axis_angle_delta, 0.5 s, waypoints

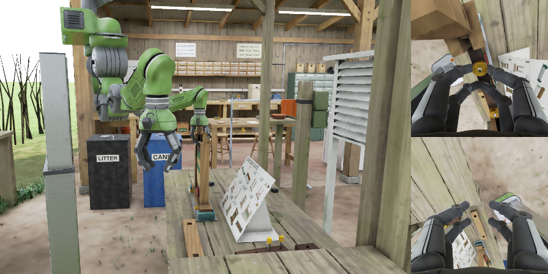R 139 -676 1137, 1 0 -100, -85 53 -1, 34, tips 19 -25 147, 18 25 147, -18 24 146, -18 -25 147. L 564 97 1025, 0 0 -100, 83 -56 0, 19, tips 18 18 145, 18 -17 145, -18 -4 145, -18 5 146. Base. Camera -75 -1495 1364, 38 91 -18, 92 -39 1

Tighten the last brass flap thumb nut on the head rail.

right position: 0.0 0.0 0.0; gripper: 3.4; index: 0.0 0.0 0.0; middle: 0.0 0.0 0.0; ring: 0.0 0.1 0.0
left position: -0.4 0.3 0.0; rotation: 0.01 -0.01 -1.00 13.7; gripper: 0.4; thumb: 0.0 -3.1 -1.8; index: 0.0 4.4 -3.0; middle: 0.0 4.3 -3.6; ring: 0.0 -4.3 -3.6
base: 0.0 0.0 0.0
